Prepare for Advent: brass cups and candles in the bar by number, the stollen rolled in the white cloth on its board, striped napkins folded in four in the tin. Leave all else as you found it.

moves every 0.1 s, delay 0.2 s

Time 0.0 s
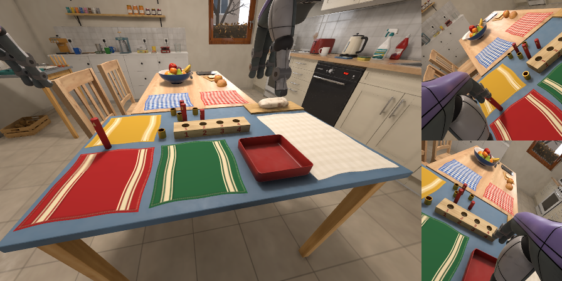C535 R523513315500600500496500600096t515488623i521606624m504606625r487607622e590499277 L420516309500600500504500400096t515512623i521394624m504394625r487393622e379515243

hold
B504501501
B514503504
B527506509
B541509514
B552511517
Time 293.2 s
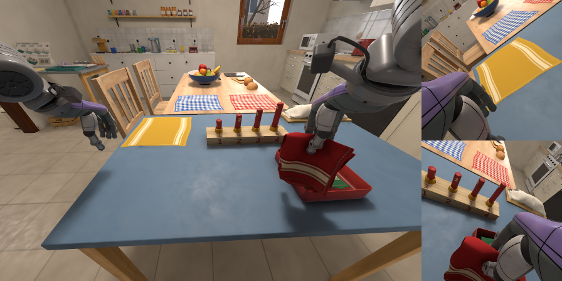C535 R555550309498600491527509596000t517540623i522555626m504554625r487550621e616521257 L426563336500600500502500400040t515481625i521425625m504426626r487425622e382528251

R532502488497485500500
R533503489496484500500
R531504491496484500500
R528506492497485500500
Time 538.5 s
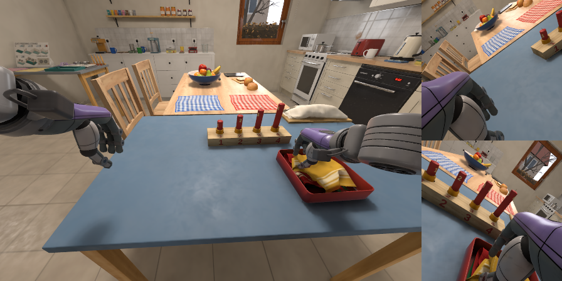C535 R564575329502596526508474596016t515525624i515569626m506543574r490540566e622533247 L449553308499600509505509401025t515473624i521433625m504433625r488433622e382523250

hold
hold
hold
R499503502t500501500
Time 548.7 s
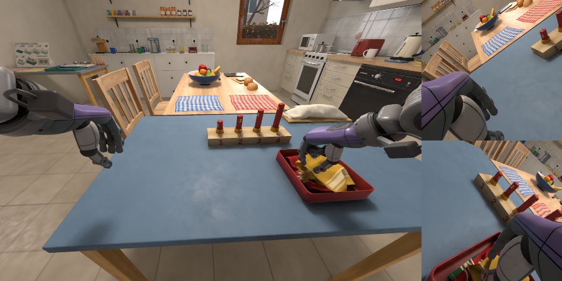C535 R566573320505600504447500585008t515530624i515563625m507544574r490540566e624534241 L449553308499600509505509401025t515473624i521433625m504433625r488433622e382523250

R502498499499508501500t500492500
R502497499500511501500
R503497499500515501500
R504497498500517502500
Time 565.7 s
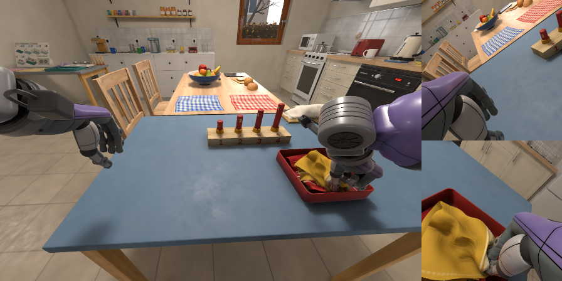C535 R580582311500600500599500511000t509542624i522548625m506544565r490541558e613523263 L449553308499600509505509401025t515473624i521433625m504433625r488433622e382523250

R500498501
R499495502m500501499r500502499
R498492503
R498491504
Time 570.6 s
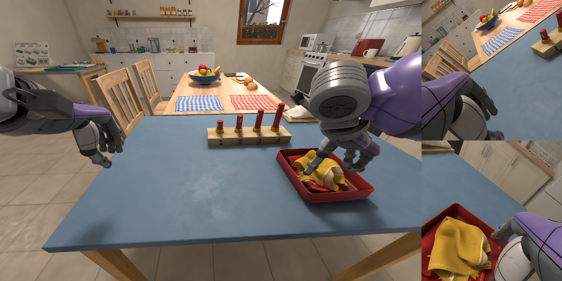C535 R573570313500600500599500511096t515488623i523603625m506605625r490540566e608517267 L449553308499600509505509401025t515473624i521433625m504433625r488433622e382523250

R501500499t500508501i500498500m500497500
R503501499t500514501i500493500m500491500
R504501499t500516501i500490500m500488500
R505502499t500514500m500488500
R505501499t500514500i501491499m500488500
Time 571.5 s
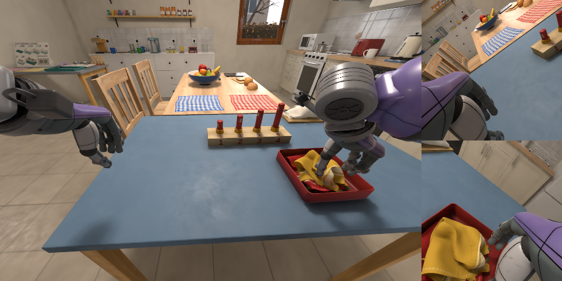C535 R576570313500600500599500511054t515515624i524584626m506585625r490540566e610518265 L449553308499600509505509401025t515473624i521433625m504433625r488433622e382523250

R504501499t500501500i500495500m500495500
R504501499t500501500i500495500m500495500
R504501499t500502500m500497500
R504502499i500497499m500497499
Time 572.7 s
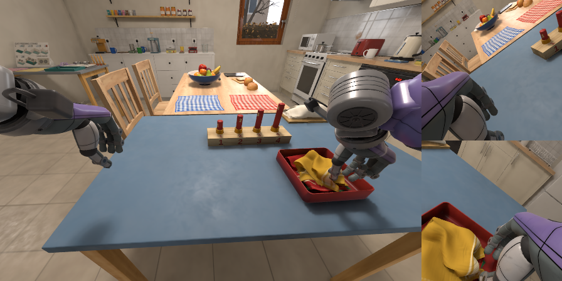C535 R581573311500600500599500511029t515525624i524569625m506569625r490540566e614520261 L449553308499600509505509401025t515473624i521433625m504433625r488433622e382523250

R500505500t500499500
R500504500
hold
hold
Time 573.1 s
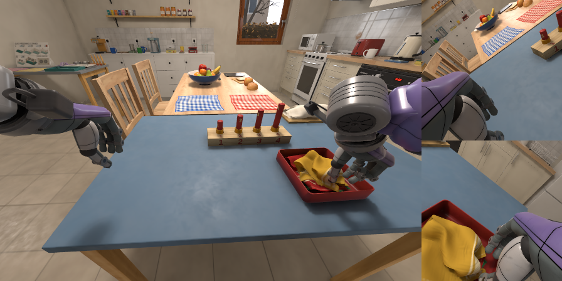C535 R581575311500600500599500511031t515524624i524570625m506570625r490540566e614521261 L449553308499600509505509401025t515473624i521433625m504433625r488433622e382523250

hold
R499504499
R499509499
R499511499
R499510499
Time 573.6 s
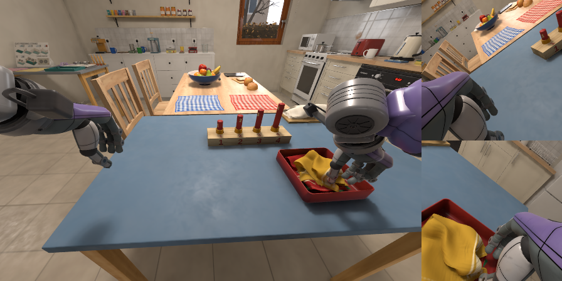C535 R581576311500600500599500511031t515524624i524570625m506570625r490540566e614522262 L449553308499600509505509401025t515473624i521433625m504433625r488433622e382523250

R498508499
R499507499
R499505500
R500503500
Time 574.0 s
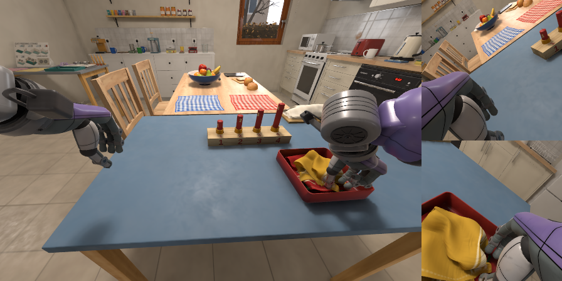C535 R580580311500600500599500511031t515524624i524570625m506570625r490540566e614523262 L449553308499600509505509401025t515473624i521433625m504433625r488433622e382523250

hold
hold
hold
Rt500504500i500495500m500495500
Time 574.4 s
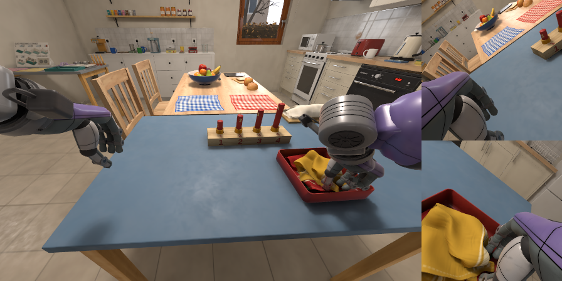C535 R580581310500600500599500511031t515524624i524570625m506570625r490540566e614523262 L449553308499600509505509401025t515473624i521433625m504433625r488433622e382523250

hold
Rt500504500i500495500m500495500
Rt500503500i500495500m500495500
Rt500503500i500495500m500495500
Rt500503500i500495500m500495500
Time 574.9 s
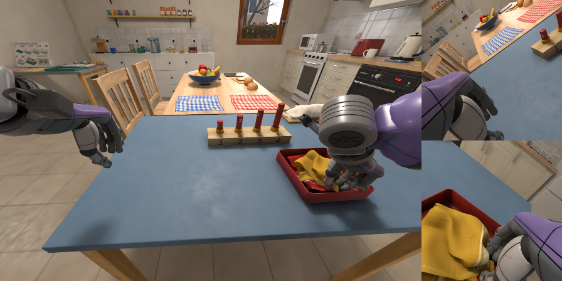C535 R580581310500600500599500511021t515528624i524564625m506564625r490540566e614523262 L449553308499600509505509401025t515473624i521433625m504433625r488433622e382523250

Rt500503500i500495500m500495500
Rt500504500i500495500m500495500
Rt500504500i500495500m500495500
Rt500504500i500495500m500495500
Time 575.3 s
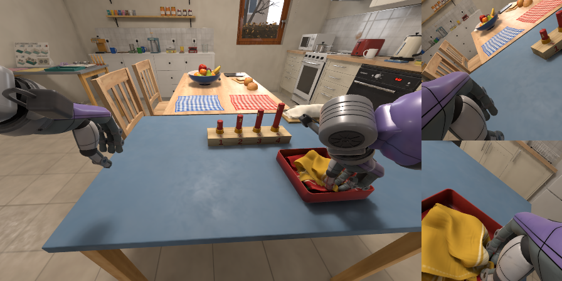C535 R580581310500600500599500511011t515532624i524558626m506557625r490540566e614523262 L449553308499600509505509401025t515473624i521433625m504433625r488433622e382523250

Rt500504500i500494500m500495500
Rt500504500i500494500m500495500
Rt500504500i500494499m500495500
Rt500505500m500495500
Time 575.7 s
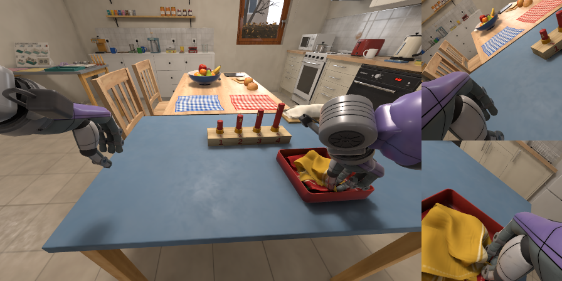C535 R580581310500600500599500511001t515536624i524552626m507552626r490540566e614523262 L449553308499600509505509401025t515473624i521433625m504433625r488433622e382523250

Rt500507500i499496499
Rt500509497i498495498m499495497r500500499
Rt501517494i497491497m498491495r500500497
Rt502523491i496489495m498488493
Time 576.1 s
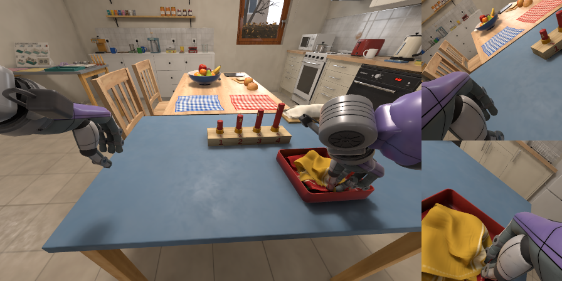C535 R580581310500600500599500511000t515535626i524550626m507550627r490540566e614523262 L449553308499600509505509401025t515473624i521433625m504433625r488433622e382523250

Rt502523492r500500497
Rr500500497
Rr500500497
Rr500500497
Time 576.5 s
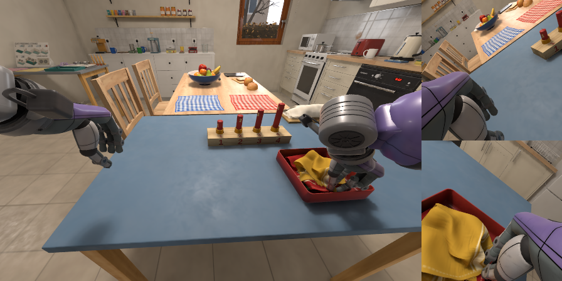C535 R580581310500600500599500511000t514534626i523547625m504549626r490540562e614523262 L449553308499600509505509401025t515473624i521433625m504433625r488433622e382523250

Rr500501497
hold
Rr500501498
Rr500501498
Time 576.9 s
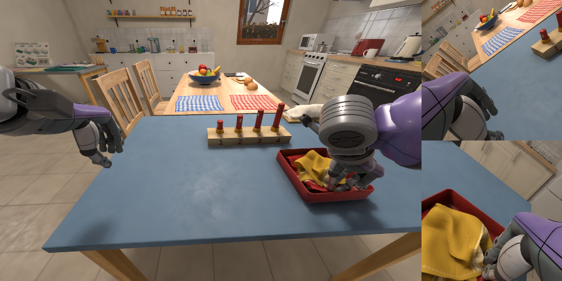C535 R580581310500600500599500511000t514534626i523547625m504549626r490541558e614523262 L449553308499600509505509401025t515473624i521433625m504433625r488433622e382523250

hold
Rr500501499
Rr500501499
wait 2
R500497501
R499493501e499495500
R498489502e498493501
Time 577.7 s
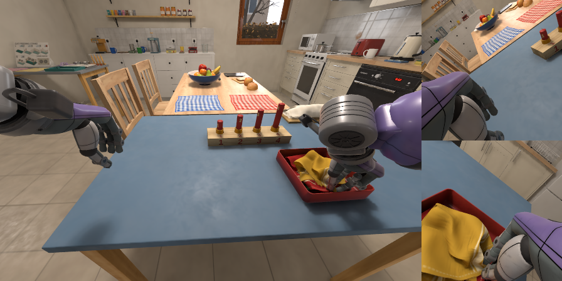C535 R580581311500600500599500511000t514534626i523547625m504549626r490543556e614523262 L449553308499600509505509401025t515473624i521433625m504433625r488433622e382523250

R498486503e498493501
R499484504e497491501
R499482505e497491501
R499482505
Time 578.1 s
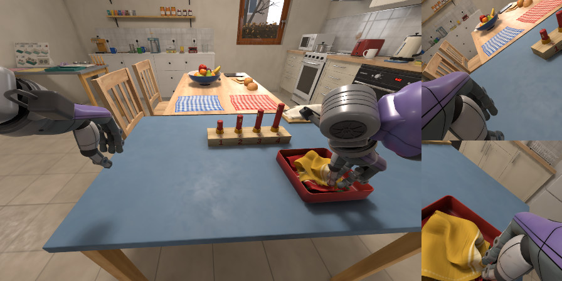C535 R580576312500600500599500511000t514534626i523547624m504549626r490543556e613521263 L449553308499600509505509401025t515473624i521433625m504433625r488433622e382523250

R498483505
R499490503
hold
hold
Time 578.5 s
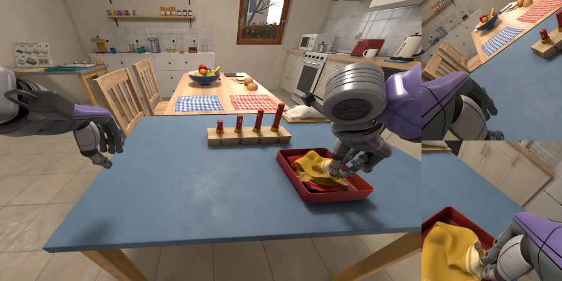C535 R579570314500600500599500511000t514534626i523547624m504549626r490543556e612518263 L449553308499600509505509401025t515473624i521433625m504433625r488433622e382523250

R500496501500498500500
R500493502500495499500
R499488504500492499500
R499486505500490499500
R499481506501488499500
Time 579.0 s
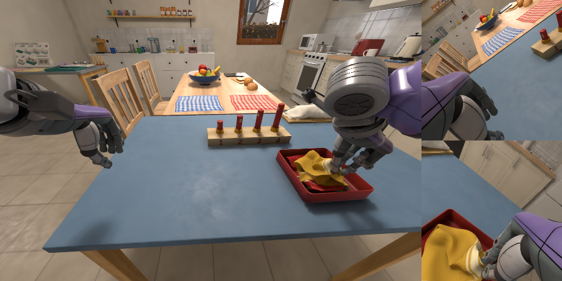C535 R579568314500600500599499516000t514534626i523547624m504549626r490543556e612517263 L449553308499600509505509401025t515473624i521433625m504433625r488433622e382523250

R499479506501486498500
R498477507501485498500
R499477507501485498500e502500496
R499479507501485498500e504503495
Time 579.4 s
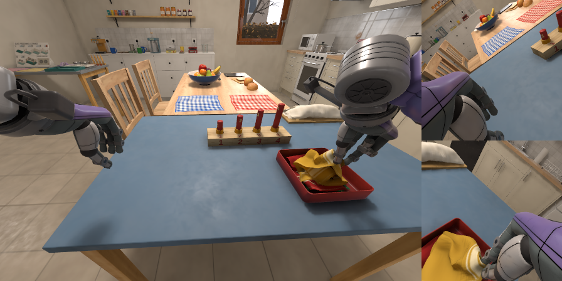C535 R579560316502600501594497533000t514534626i523547624m504548626r490543556e613515261 L449553308499600509505509401025t515473624i521433625m504433625r488433622e382523250

R499483505501484498500m501490495e505505494
R499484504502484498500e506506493
R500483504502483498500e506507493
R500483505502484497500e506508494
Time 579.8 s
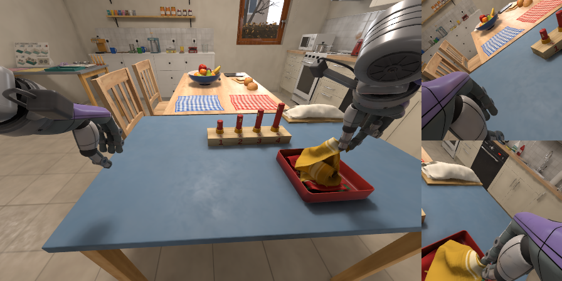C535 R578552319504600503585494553000t514534626i523546624m505547625r490543556e614517258 L449553308499600509505509400025t515473624i521433625m504433625r488433622e382523250

R500482505502484497500e505508495
R499483504502484498500e505507494
R500484504502485498500e505503492
R500488503502488498500e504504494
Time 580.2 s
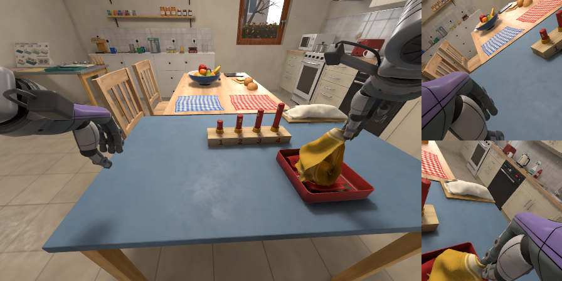C535 R578544321507599508570490571000t514534626i523546624m505547625r490543556e616520256 L449553308499600509505509401025t515473624i521433625m504433625r488433622e382523250

R500489503502491499500e503504496
R500492502501493499500e502504498
R500494502501495500500e501503499
hold
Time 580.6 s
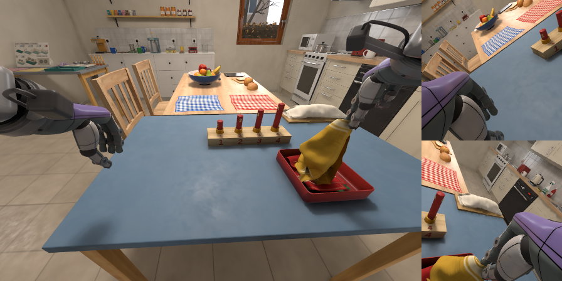C535 R578539323507599511557487581000t513534626i523546624m505547625r490543556e618521254 L449553308499600509505509401025t515473624i521433625m504433625r488433622e382523250

R500500500500499500500
hold
hold
hold
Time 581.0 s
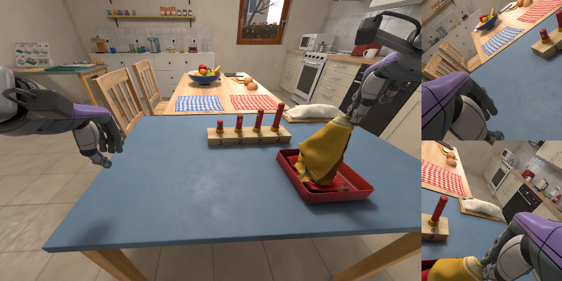C535 R578538323507599512554486583000t513534626i523546624m505547625r490543556e618522254 L449553308499600509505509401025t515473624i521433625m504433625r488433622e382523250

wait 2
R499496500500498500500
R498492500501496500500
R498488500502493499500
R497485499502491499500
R496481499503488499500e501502498
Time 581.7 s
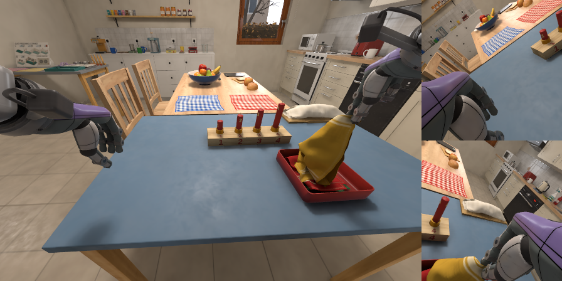C535 R578536323507599513551485584000t513534626i523546624m505547625r490543556e618521253 L449553308499600509505509401025t515473624i521433625m504433625r488433622e382523250

R496478499503486499500
R497476499503485499500
R496475499503486499500e502502498
R495476499504486499500
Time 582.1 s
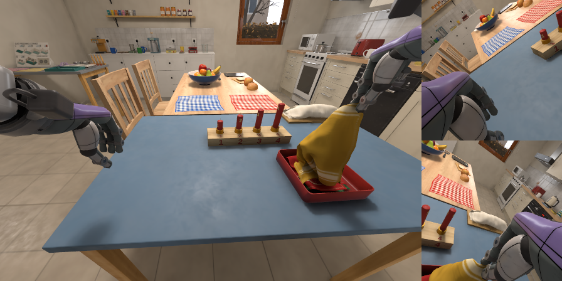C535 R576528323506598518536481592000t513534626i523545624m505547625r490543556e619522252 L449553308499600509505509401025t515473624i521433625m504433625r488433622e382523250

R495478499504486499500
R495476499503488499500
R495475499503490499500e496497507
R494475500503492500500
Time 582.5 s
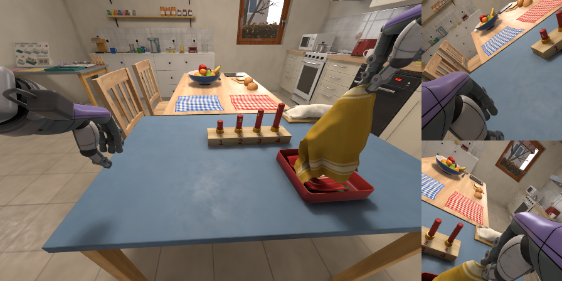C535 R574519322503597524517476596000t513534626i523545624m505547625r490543556e619521252 L449553308499600509505509401025t515473624i521433625m504433625r488433622e382523250

R494476500503492500500
R494476499502493500500
R494478499502493500500
R495482500502494500500
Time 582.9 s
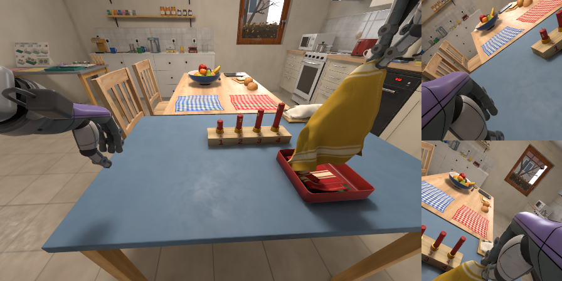C535 R572508322501596528505472596000t513534626i523545624m505547625r490543556e617519255 L449553308499600509505509401025t515473624i521433625m504433625r488433622e382523250

R497485500502495500500
R497489499502497500500
R498493499501498500500
R499496500
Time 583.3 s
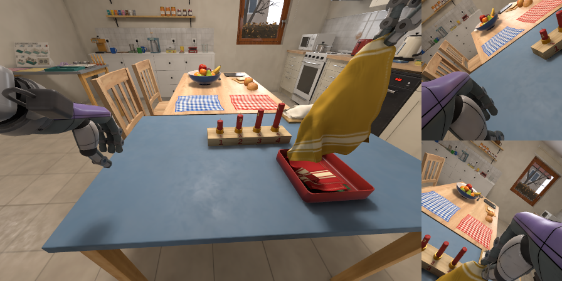C535 R570501322499595530497470595000t513534626i523545624m505547625r490543556e615517257 L449553308499600509505509401025t515473624i521433625m504433625r488433622e382523250

hold
hold
hold
hold
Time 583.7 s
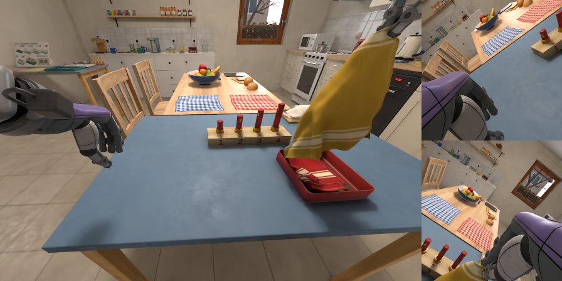C535 R570499322498595531496469595000t513534626i523545624m505547625r490543556e615516257 L449553308499600509505509401025t515473624i521433625m504433625r488433622e382523250

hold
hold
hold
hold
